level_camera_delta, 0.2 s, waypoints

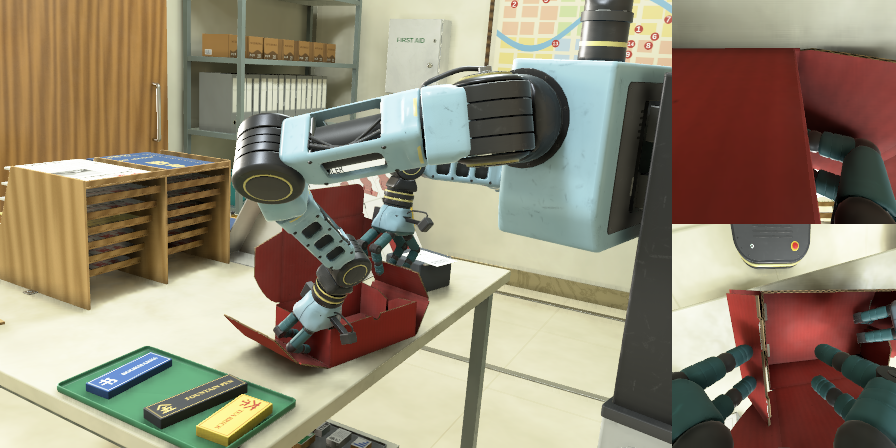R 117 398 1266, -13 99 -11, -72 -17 -67, 57, tips 19 -37 119, 19 37 119, -19 36 119, -19 -37 119. L -42 508 1130, -33 87 35, -73 0 -68, 0, tips 18 6 107, 19 -6 107, -19 -6 106, -19 7 106. Base. Camera 516, 1 23 97, 100 -5 0

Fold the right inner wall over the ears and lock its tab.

R482498484500499500499t500501501i500500500m500500500r500500500 L500505499500500500500t500490492i500515487m500515486r500485490 B500500500
